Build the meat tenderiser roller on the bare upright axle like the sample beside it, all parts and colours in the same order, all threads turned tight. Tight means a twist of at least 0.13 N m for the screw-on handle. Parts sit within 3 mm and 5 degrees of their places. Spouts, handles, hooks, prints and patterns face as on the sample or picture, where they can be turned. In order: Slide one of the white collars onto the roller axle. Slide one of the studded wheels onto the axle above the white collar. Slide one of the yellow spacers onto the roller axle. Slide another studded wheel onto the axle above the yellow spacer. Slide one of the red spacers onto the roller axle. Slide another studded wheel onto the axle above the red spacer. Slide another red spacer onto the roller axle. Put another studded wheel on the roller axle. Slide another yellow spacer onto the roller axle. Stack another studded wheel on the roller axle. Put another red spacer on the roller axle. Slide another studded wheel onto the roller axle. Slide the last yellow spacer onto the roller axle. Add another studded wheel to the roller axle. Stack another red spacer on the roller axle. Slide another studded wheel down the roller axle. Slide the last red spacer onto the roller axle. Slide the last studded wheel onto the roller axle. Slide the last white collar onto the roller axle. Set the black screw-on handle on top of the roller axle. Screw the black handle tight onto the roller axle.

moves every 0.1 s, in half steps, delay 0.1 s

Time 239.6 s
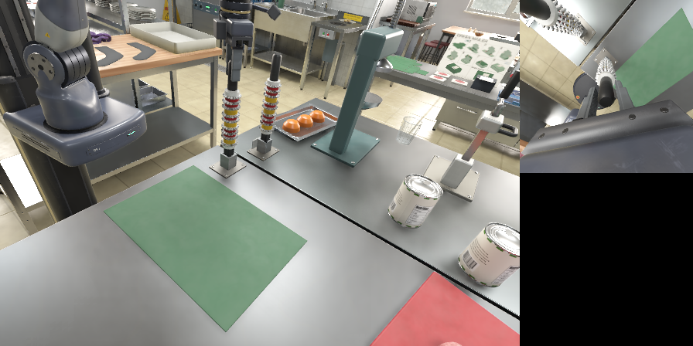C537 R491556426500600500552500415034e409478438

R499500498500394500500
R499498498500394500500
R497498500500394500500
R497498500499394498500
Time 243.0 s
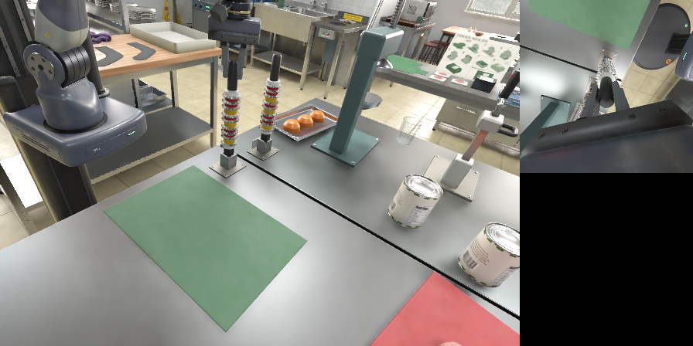C537 R491556426500600501401500514025e409478438

R497500500500570500500
R497500500502574499500
R497500500502574499500
R499500498500574500500
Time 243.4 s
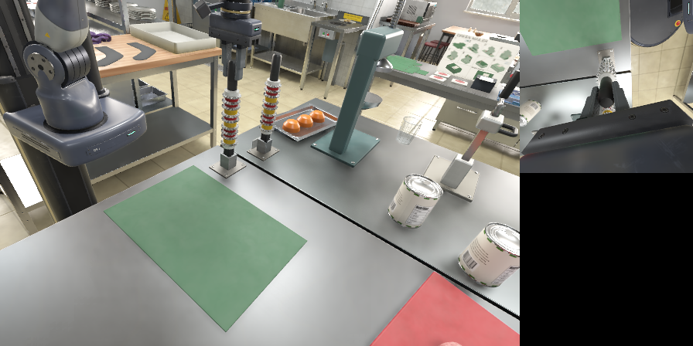C537 R491556426500600501422500563025e409478438

R499500498500574500500
R499500498502574499500
R497500500502574499500
R498500501502574499500
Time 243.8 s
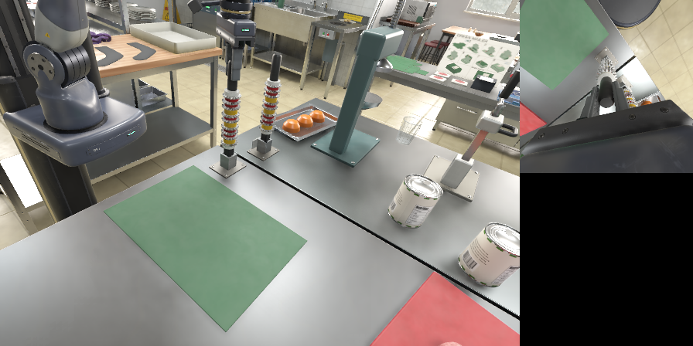C537 R491556426500600501468500595025e409478438

R500500500502574499500
R499500498502574499500
R499500498502574499500
R497500500502574499500
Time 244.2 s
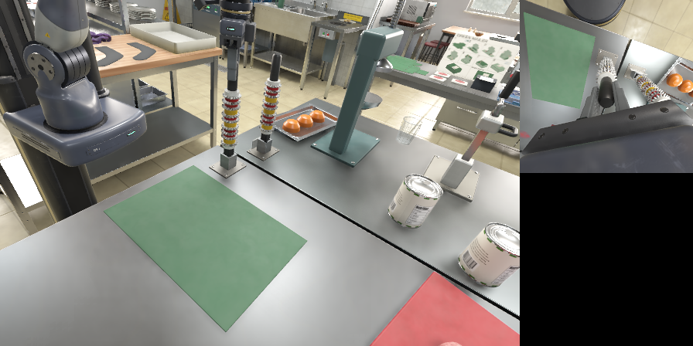C537 R491556426500600500523500597025e409478438

R497500500502574499500
R499500498502574499500
R500500500502574499500
R500500500502574499500
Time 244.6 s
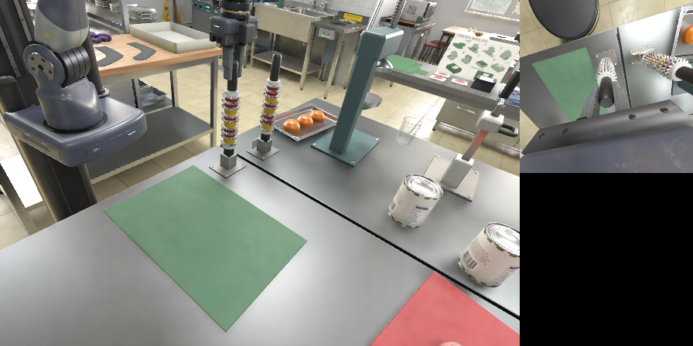C537 R491556426500600500571500571025e409478438

R497500500502572499500
R499500498502554499500
R499498498500480500500
hold
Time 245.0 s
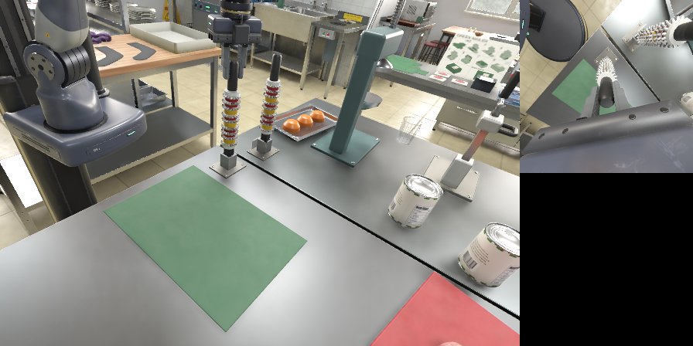C537 R491556426500600500586500551025e409478438

hold
hold
hold
R497498500500516500500
R497498500500534500500
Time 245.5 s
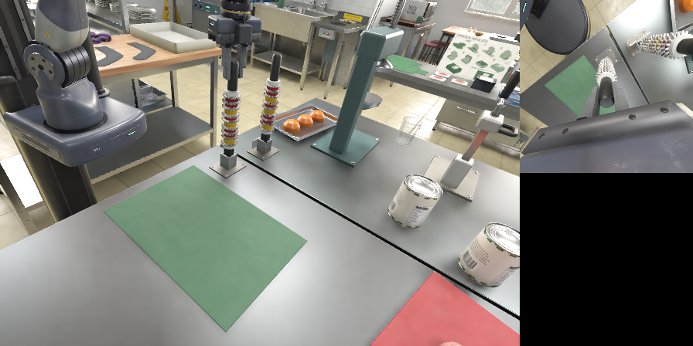C537 R491556426500600500584500555025e409478438

R497498500500538500500
R499498498500536500500
R499498498500530500500
R497498500500524500500
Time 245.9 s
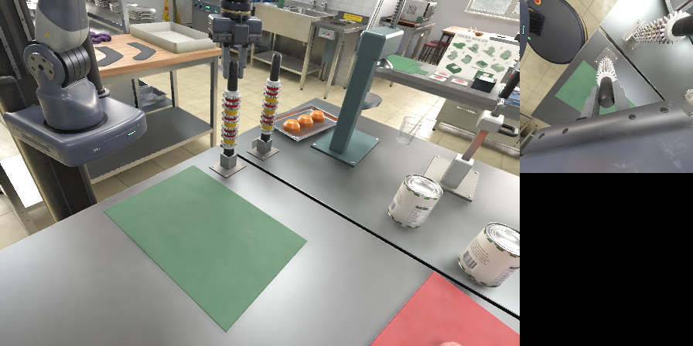C537 R491556426500600500595500531025e410479438

R497498500502514499500
hold
hold
R497498500500502500514
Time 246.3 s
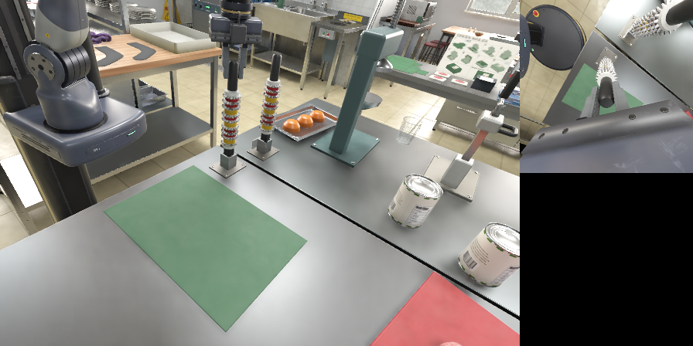C537 R491556426500600500597500524025e410478438

hold
hold
hold
R499500498
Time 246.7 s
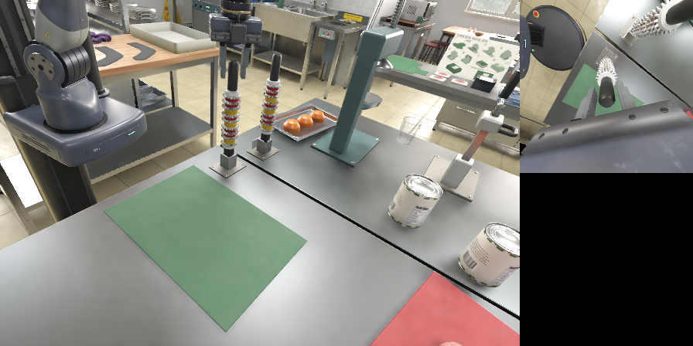C537 R491556426500600500597500523039e410478438

hold
R499492498
R497478500
R497458500
R497438500
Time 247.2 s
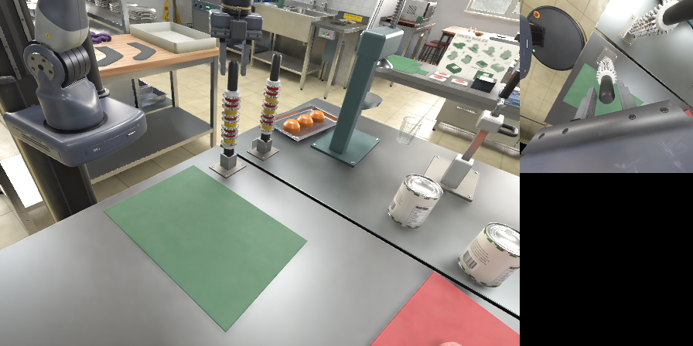C537 R491552426500600500597500523039e409478438

R497424500
R497418500
R499428498
R499446498
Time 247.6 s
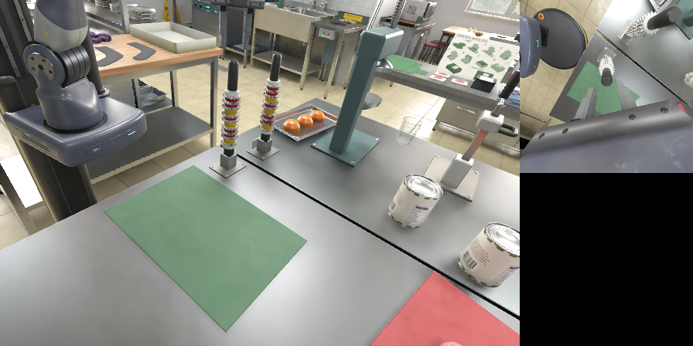C537 R491535426500600500597500523039e407478438

R497468500
hold
hold
R499500498
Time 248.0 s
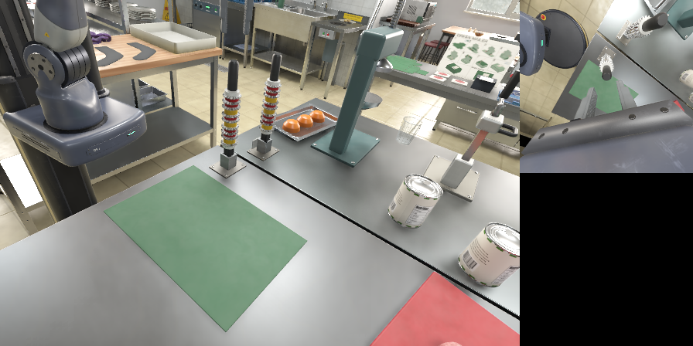C537 R491531426500600500597500523039e407478438

hold
hold
hold
hold
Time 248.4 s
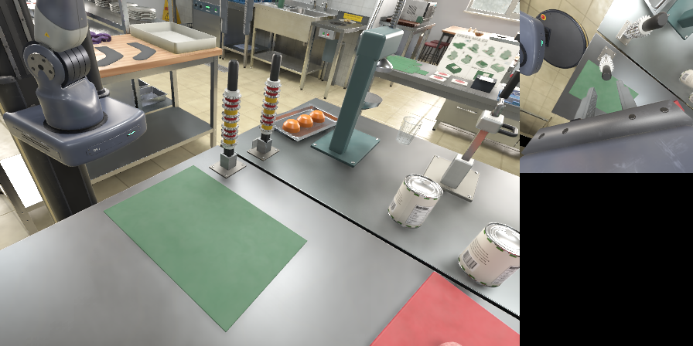C537 R491531426500600500597500523039e408478438

hold
hold
hold
hold
